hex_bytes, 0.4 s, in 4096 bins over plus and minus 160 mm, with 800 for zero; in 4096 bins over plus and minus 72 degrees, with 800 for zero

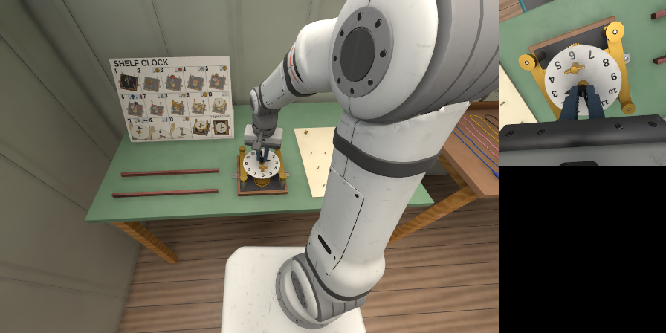R 42 523 438, 1 100 0, -98 1 17, 12. Camera 625, 0 80 60, 100 0 0

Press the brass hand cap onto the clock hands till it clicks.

800800800800800800C02
